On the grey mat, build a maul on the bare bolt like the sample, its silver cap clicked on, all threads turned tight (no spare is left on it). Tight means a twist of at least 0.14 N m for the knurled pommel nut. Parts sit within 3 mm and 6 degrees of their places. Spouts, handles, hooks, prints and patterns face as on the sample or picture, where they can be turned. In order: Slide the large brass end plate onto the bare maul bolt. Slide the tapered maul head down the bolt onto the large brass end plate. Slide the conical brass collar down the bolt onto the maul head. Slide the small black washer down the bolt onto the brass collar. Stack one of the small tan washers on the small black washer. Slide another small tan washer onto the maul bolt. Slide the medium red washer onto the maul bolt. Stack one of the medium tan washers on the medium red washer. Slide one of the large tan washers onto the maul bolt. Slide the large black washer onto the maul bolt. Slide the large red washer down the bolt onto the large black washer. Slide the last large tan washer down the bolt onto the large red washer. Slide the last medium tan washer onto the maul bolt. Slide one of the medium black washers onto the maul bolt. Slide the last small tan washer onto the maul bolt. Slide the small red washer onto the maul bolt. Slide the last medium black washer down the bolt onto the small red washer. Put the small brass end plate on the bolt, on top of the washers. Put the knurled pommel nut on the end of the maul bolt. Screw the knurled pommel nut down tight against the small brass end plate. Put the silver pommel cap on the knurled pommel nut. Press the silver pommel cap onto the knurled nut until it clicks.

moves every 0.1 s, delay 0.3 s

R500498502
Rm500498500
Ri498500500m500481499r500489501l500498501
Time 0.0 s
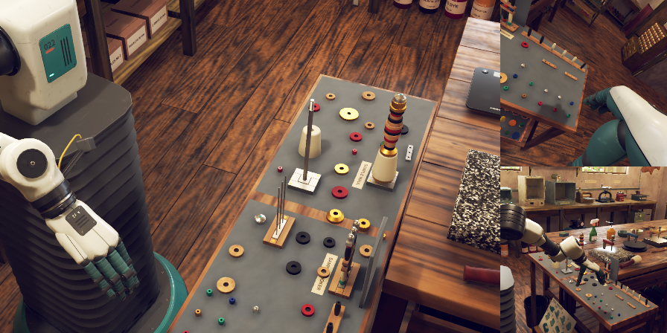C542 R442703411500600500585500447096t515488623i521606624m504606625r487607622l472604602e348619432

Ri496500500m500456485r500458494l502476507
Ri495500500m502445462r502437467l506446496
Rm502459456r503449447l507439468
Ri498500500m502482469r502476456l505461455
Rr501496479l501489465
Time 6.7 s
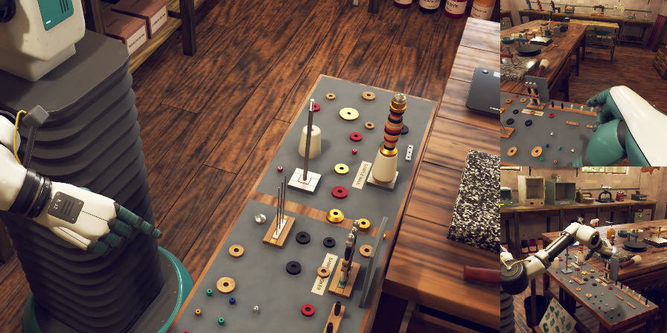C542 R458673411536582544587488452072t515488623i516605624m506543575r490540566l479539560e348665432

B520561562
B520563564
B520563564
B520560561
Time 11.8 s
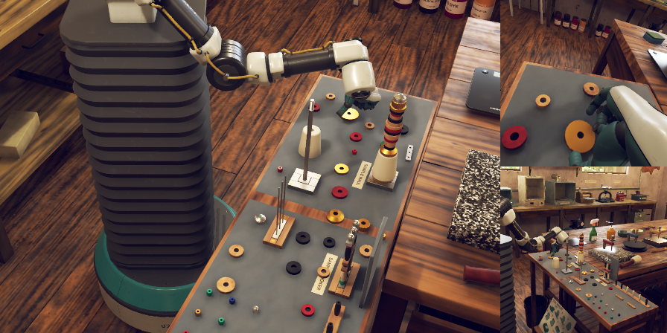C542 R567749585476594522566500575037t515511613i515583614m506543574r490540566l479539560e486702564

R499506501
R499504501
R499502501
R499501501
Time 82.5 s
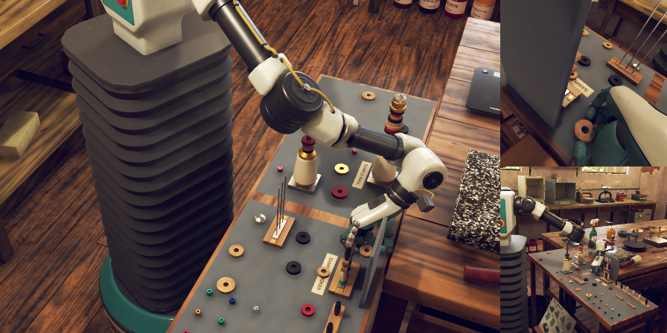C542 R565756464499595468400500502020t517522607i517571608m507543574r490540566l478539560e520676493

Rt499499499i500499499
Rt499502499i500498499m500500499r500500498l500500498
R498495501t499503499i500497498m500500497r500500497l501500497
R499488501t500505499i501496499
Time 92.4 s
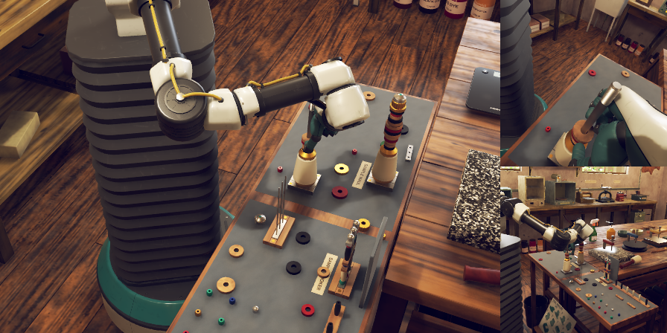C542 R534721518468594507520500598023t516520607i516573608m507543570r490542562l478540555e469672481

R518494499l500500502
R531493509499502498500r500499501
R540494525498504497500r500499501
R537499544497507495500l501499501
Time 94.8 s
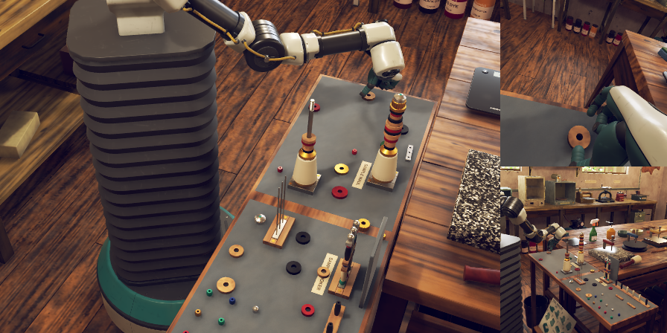C542 R584749607473594519558500582029t516517607i516578608m507543574r490540566l479539559e507692569

R499503501
R499510501
R499514501
R499513501
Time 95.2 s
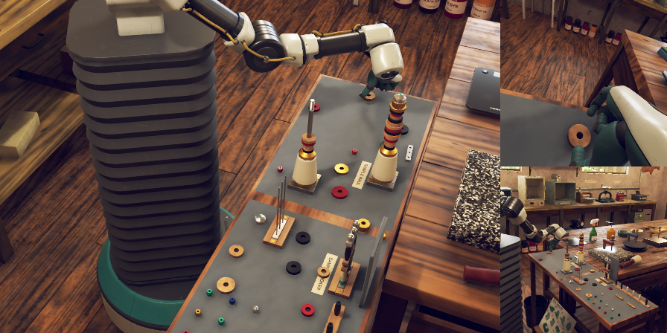C542 R584749607474595519558500581029t516517607i516578608m507543574r490540566l479539559e507692569

R499509501
R499505500
R499502500t501506499i501495500
R499501500t500506499
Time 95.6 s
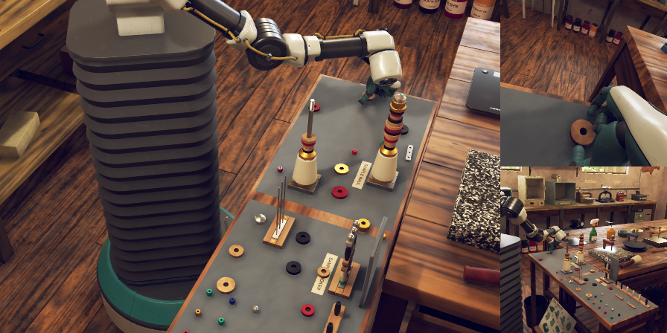C542 R584755607474595519558500581029t516517607i516578608m507543574r490540566l479539559e508690569

R499501501i501495500
R499501501i500495500
Ri500495500
Rt499500500i500495500
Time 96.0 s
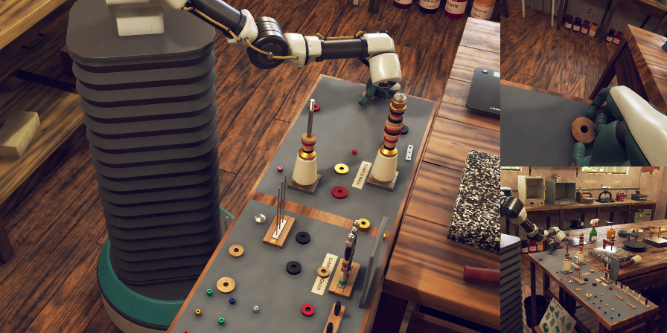C542 R584756607474595519558500581023t517521606i517574608m507543574r490540566l479539559e509689569

Rt499499500i500499500
R498499501t499502500i500498499m500500498r500500498l500500498
R498493500t499503500m500500497r500500497
R498484500t500505499i501496499m500500497l501500497
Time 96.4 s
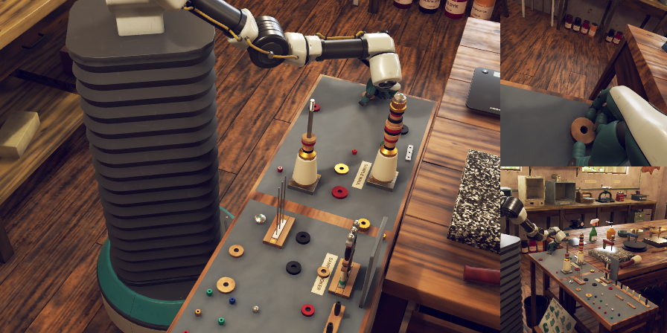C542 R584756607474595519558500581021t517521606i517569608m507543574r490540566l479539559e509689569

R496471495500499500500t500503499m500500497r500500497
R492461489501498500500t500502499i500497499m500500497r500500497l501501498
R486458475501496500500m500500497r500501498l500501498
R481460462502494500500
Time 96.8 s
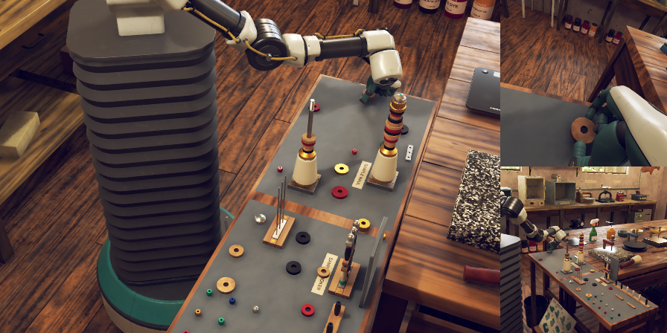C542 R584753606474595519558500581019t517522606i517570607m507543571r490540563l479539557e508690569

R477463453502492500500r500501499
R475465451502491500500t500502499i500496499m500501499r500501499l500501499
R474467451501490500500t500503499m500501498r500501498
R474468451501491500500i501495499r500501498l500501498
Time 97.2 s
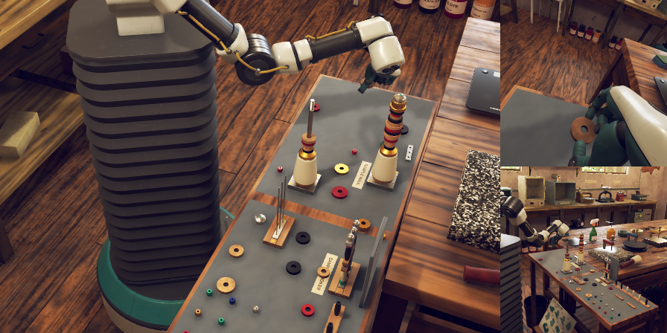C542 R579737595474595519553498585019t517523606i517570607m507543568r490541561l479540555e502697563

R473468450500491500500m500500498r500501498
R473468450500491500500m500500498r500501498l500500498
R473468450500490500500
R473468450500490500500
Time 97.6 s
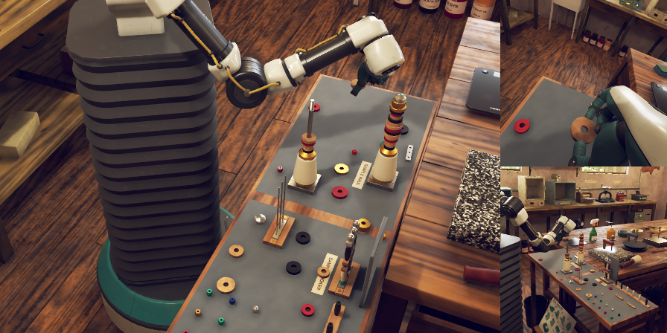C542 R568724575473595517542496591019t517523606i517570608m507544566r490542559l478541553e498701545

R474468450499490501500
R474467450499491501500
R474466450499491501500
R474466451499491502500
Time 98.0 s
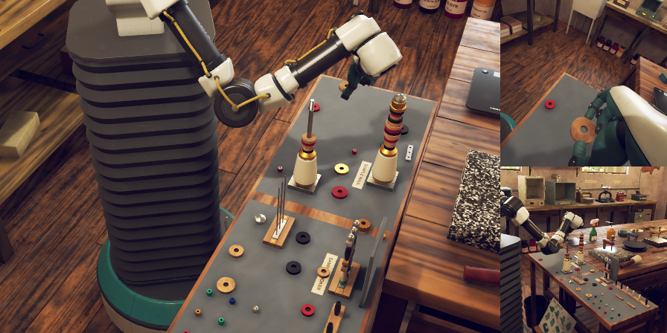C542 R558712554472595512529497596019t517523607i517570608m507544564r490543557l478541552e494697522

R476467454499492502500
R478470458499493502500
R483477469499494501500
R488484479500496501500
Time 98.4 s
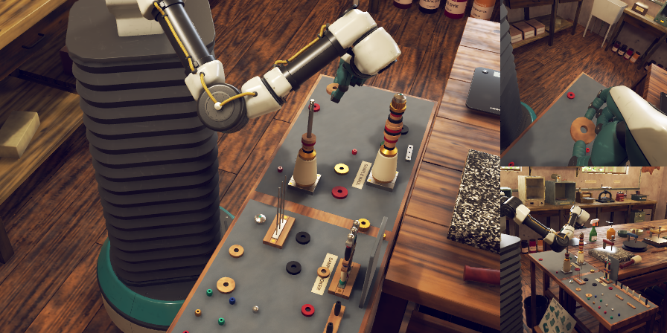C542 R547699533469595506517499599019t517523607i517570608m507544564r490543557l478541552e488684498

R494491490500498501500t501503499
Rt501501499i500497499m500500501r500500501l501500501
Rm500500502r500499502l501500502
Rm500500503
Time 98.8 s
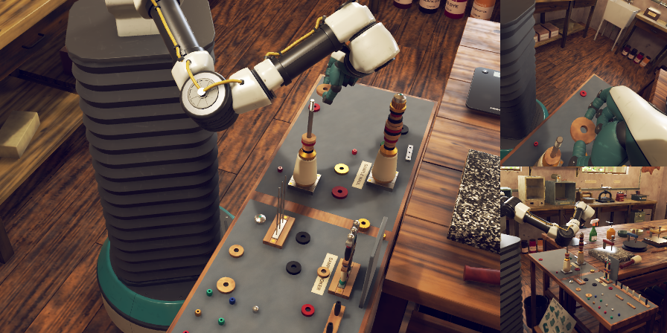C542 R541692522468595503510500599019t517523607i517570608m507544564r490543557l478541552e483670485

Rr500499502l500499502
R495499499
R488499495
R483499493
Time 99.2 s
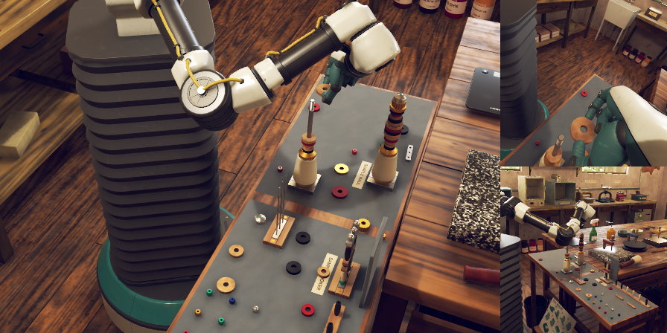C542 R541691521468595503510500600020t518523606i517570608m507544566r490542559l479541553e482669484

R484500493
R489502496
R495504499
R498506501
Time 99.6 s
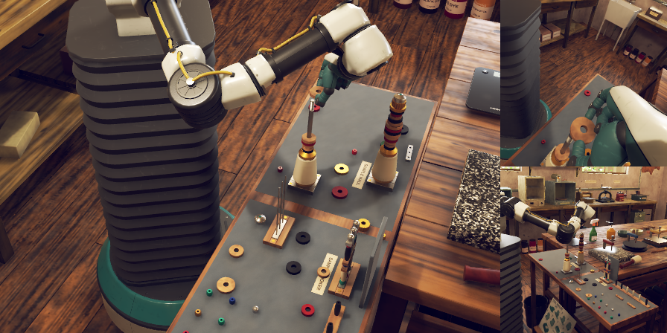C542 R536691519468595503510500600020t518523606i517570608m507544567r490541560l478540554e477663479

R500506501
R500507501
R500510501
R499518501
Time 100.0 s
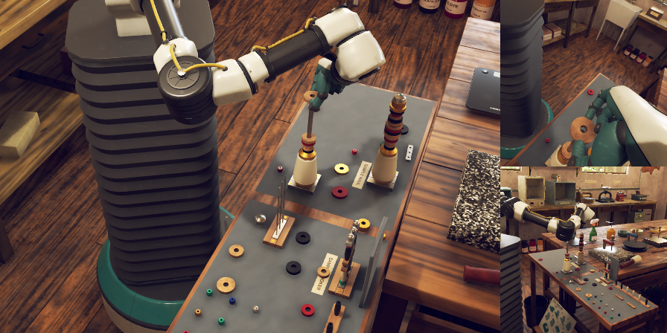C542 R534694518467595503510500600020t518523606i517570608m507544567r490541560l478540554e474657476

R499528501
R500537501
R500543501
R500540502
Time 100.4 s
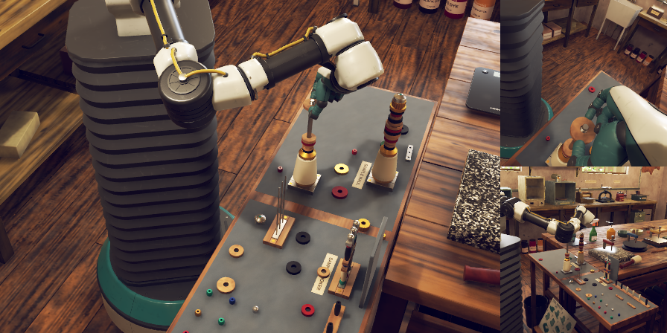C542 R534700518467594503510500600020t518523606i517570608m507544567r490541560l478540554e473660477

R499529502
R500515501i500498500
Rt499500500i500499500
Rt500498500i500502500
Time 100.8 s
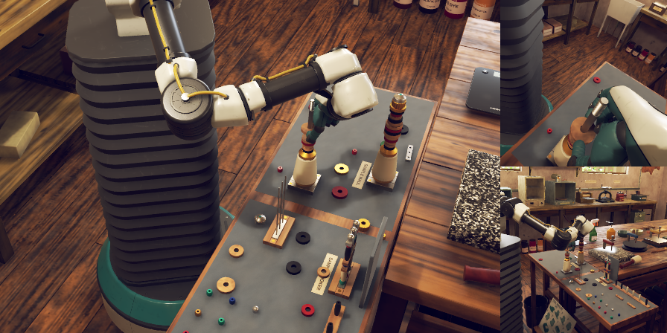C542 R534717518467594504510500600020t518523606i517570608m507544567r490541560l478540554e472672482

Rt499495500i500504499
Rt498496500
Rt499498500i499503500m500500502r500500501l500500501
Rm500499504r500500502l500499502
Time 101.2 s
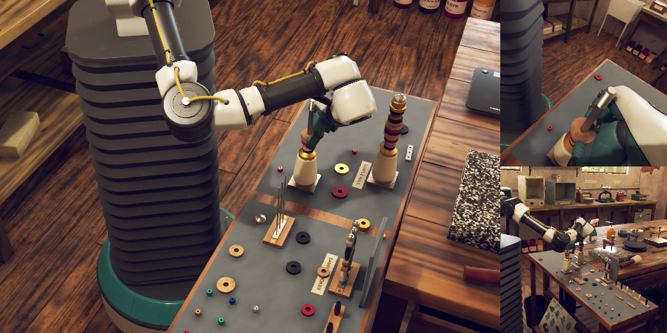C542 R534719518467594503510500600021t518522607i517571608m507544567r490541560l478540554e472675483

R500498501t500498500i499504500m500499505r500500503l500499504
R507496500m500500504r499500503
R517494501m499500503
R530494509498504498500r500500502l501500502
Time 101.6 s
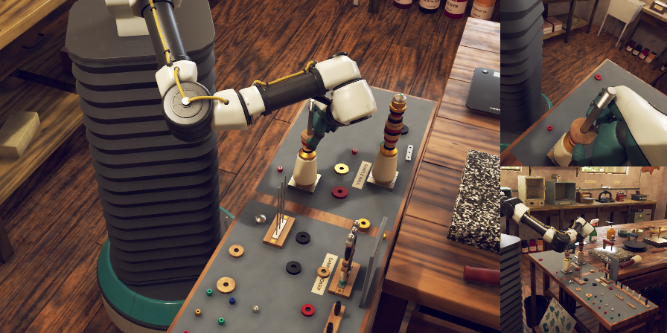C542 R534719518468595503510500600026t517518607i516575608m507544570r490541561l478539556e472675483

R540495519497508496500
R540499534495515493500m500500501
R536504547494520491500r500499501
R532508551494524491500
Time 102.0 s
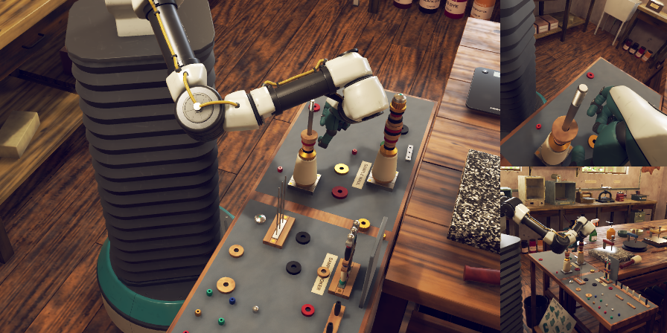C542 R541718518469595503512500599029t516516607i516578608m506543573r490541564l478539559e478680489

R531511549496525491500
R532513546498525493500
R535515543500524494500
R540517541501524497500
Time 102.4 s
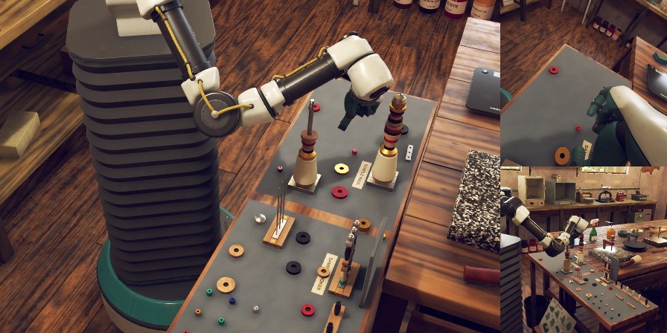C542 R558720536480598503540505591029t516516607i516578608m506543574r490541566l479539560e485692504

R543519539502524499500
R546520538504523501500
R546522534505522502500
R543524527506519503500
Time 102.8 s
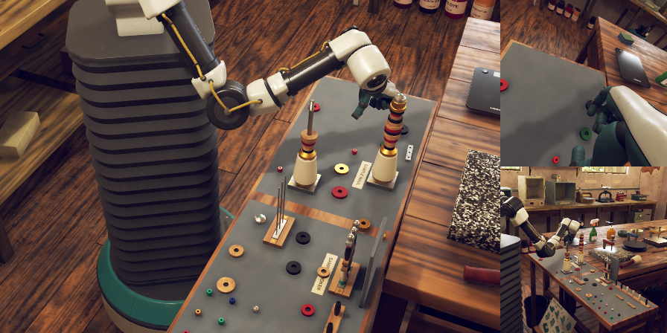C542 R572726552487599508565502576029t516516607i516578608m506543574r490540566l479539560e489703526

R540526521507516503500
R531527514507512503500
R523527508506509502500
R512524504504506501500
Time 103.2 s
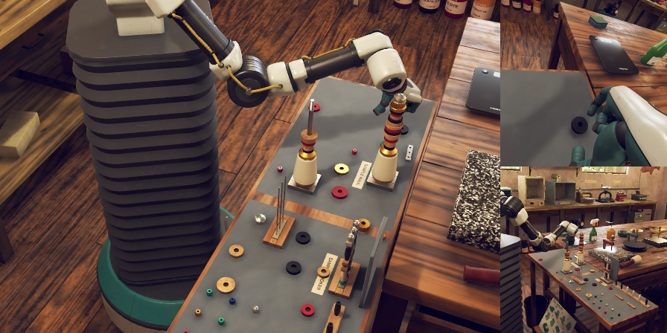C542 R592737567486597521586501551029t516516607i516578608m506543574r490540566l479539560e499701546

R505520501502503499500
R500511500
R499503500
R498499500
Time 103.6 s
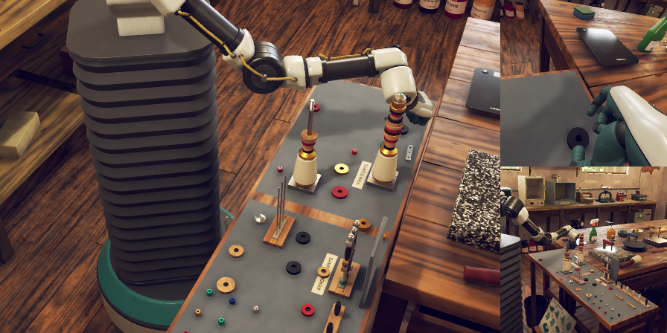C542 R601747570485594529591501542029t516516607i516578608m506543574r490540566l479539560e507694550

hold
hold
R499506500
R498513500
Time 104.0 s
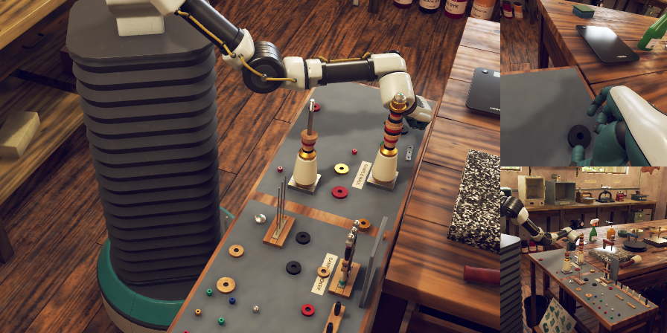C542 R601749570487595530591500541029t516516607i516578608m506543574r490540566l479539560e507694550

R498514501
R499510501500500500500
R499507501
R498504501t500505500i500495500
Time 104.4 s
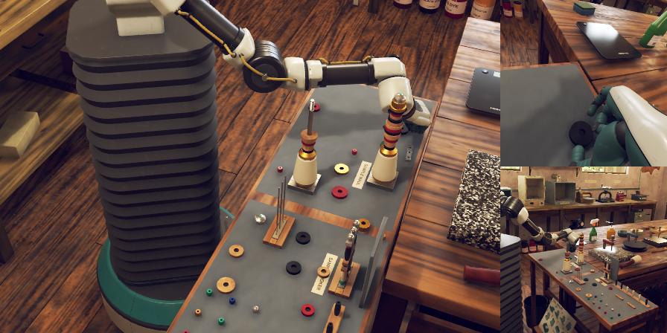C542 R601753570487595530591500541029t516516607i516578608m506543574r490540566l479539560e508693550

R499501501
R499501501i501495500
Rt500503500i501495500
Ri501495500
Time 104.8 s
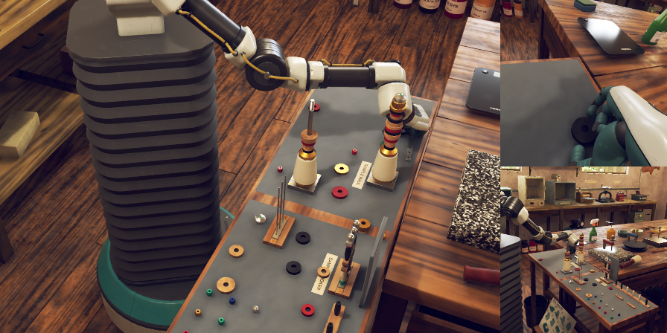C542 R601756570487595530591500541026t517518607i516576608m506543574r490540566l479539560e509692551

Ri501495500
Rt499499500i499500500
Rt499501499i500498499m500500499r500500499l500500499
R498496501t499503499i500497498m500500497r500500497l500500497
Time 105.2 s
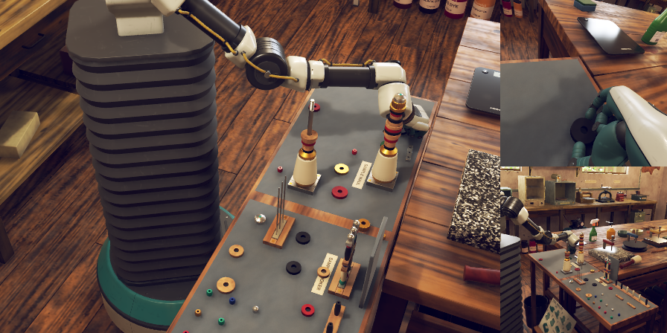C542 R601756570487595529591500541021t517521606i517571608m506543574r490540566l479539560e509692551

R498488501l501500497
R497475500499499500500t500503500i500496500m500500497r500500497
R492463499498497500500t500501500i500498500m500500497r500500497l501500497
R484456497496494499500m500500497
R475454493494491498500t500501499i500497499m500500497r500501498l500501499
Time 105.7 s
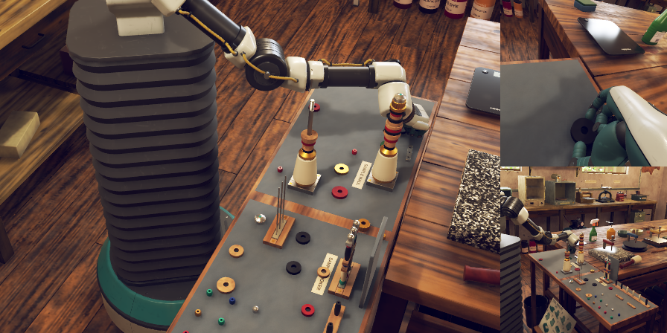C542 R601755570486595530591500541020t517522606i517569607m506544572r490540563l479539558e508693551

R467455486493487499500t500502499l500501499
R461456479494483499500t500503499i501495499m500500498r500501499
R458458472497480500500m500501498r499501498l500501499
R457460468499479500500t500504499i501494498l500501498
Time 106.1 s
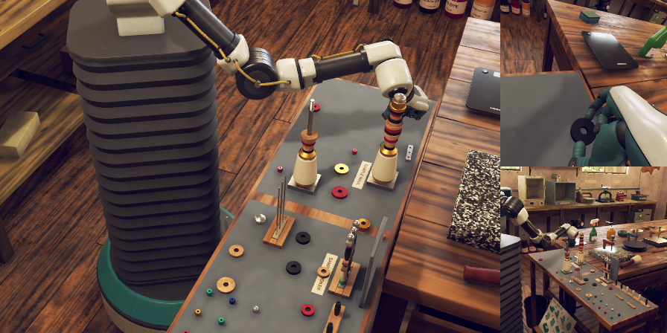C542 R596739568486596523588501548020t517522607i517569608m506544568r490540560l479539555e502698548

R458462465500478501500m500501498r500501498
R458464465501478502500r500501498l500501498
R460466465502478503500m500500498
R462466465502478503500
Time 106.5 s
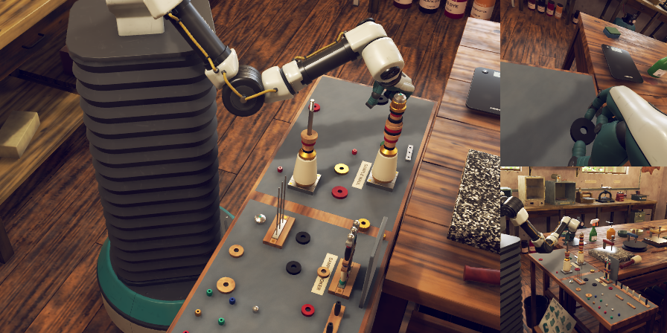C542 R579723557483598514573503568020t517522607i517569608m506544566r490542559l479541554e496701534

R463467464502478504500
R462467463503479504500
R462466463504479505500
R462466464504480505500
